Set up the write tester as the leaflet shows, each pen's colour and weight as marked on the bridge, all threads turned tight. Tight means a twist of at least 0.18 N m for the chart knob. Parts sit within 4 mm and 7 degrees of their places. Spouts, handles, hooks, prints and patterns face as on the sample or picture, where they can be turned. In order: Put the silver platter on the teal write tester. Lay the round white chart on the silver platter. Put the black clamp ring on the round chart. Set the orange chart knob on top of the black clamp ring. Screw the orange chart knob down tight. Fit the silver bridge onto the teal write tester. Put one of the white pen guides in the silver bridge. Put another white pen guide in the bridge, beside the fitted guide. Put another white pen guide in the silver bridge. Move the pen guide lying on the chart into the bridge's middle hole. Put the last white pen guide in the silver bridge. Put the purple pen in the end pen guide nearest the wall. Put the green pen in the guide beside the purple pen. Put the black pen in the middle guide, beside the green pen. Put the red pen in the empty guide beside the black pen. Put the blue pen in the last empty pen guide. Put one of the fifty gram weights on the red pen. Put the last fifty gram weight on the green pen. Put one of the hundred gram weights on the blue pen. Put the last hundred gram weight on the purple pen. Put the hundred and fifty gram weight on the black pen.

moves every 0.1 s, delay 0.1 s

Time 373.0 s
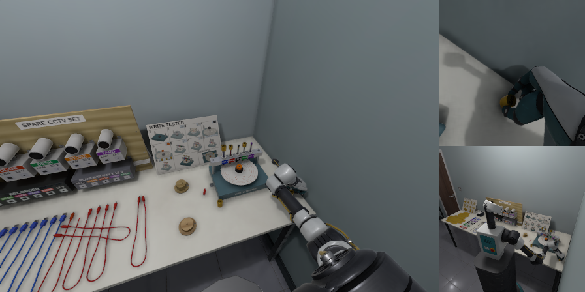C538 R597677377500600500596500529010t515530624i516564625m507544567r490540560l479540554e576620288

Rm500500497r500501497l500501498
hold
Rm500500497l500501498
hold
Rm500501498r500501499l500501499
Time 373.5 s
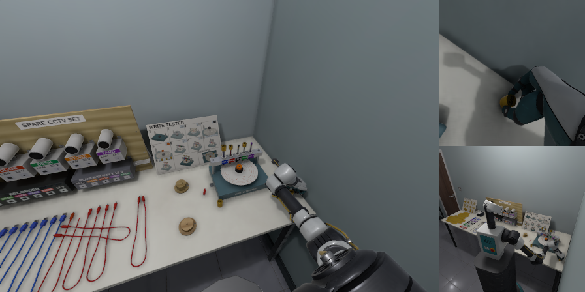C538 R597677377500600500596500529010t515530624i516564625m507544563r490541557l478541552e576620288

R499492500500499500500
R498481501500496500500
R493468505500491500500r499502499
R485458512500484500500
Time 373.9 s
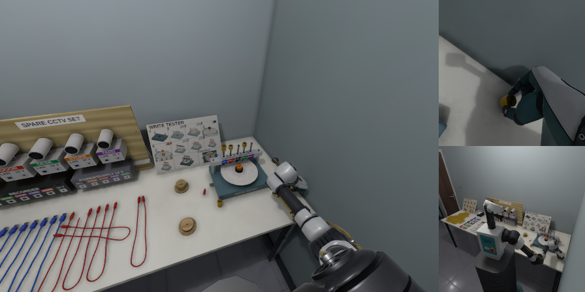C538 R596672378500600500594500534010t515530624i516564625m507545562r490542556l478542551e579618288

R477454519500480500500
R472455524500478500500
R468457527500478500500
R467460529500478500500
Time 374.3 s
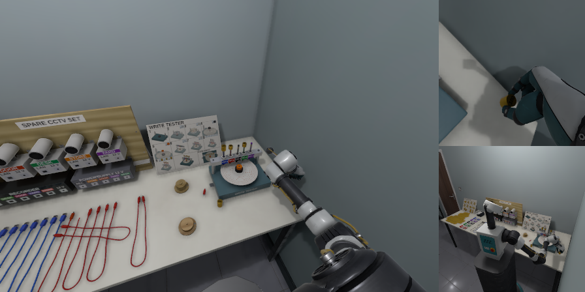C538 R586655387500600500581500558010t515530624i516564625m507545562r490543556l478542551e580615292

R467461529500479500500
R467460529500478500500
R468460528500479500500
R467460528501478501500
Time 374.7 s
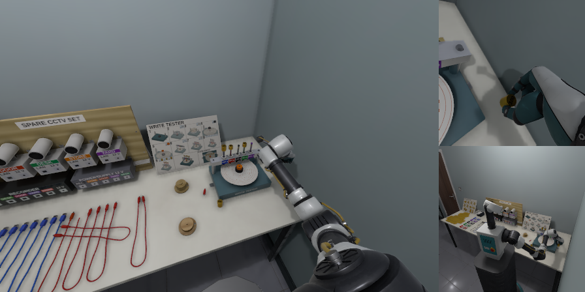C538 R574641398500600499562500579010t515530624i516564625m507545562r490543556l478542551e573613301

R467461528501478501500
R467460528501478500500
R467460528500478500500
R467459528500478500500
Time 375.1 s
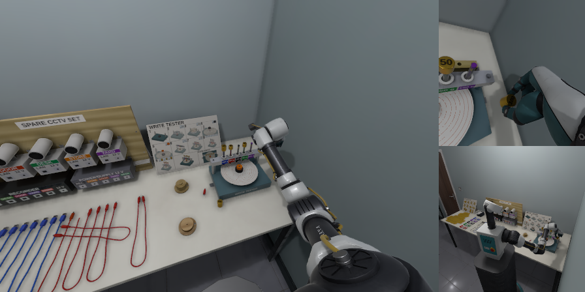C538 R562627409500600500537500593010t515530624i516564625m507545562r490543556l478542551e562608311

R468464528500479500500
R469470526501481500500
R475483521501484500500
R484498513501488500500
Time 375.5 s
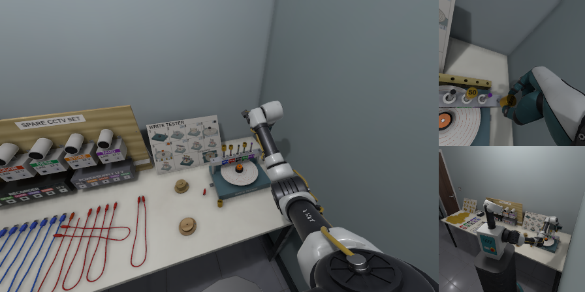C538 R551616419500600500512500599010t515530624i516564625m507545562r490543556l478542551e551599321

R493507505500493500500
hold
R499500498
R499498498501500500500
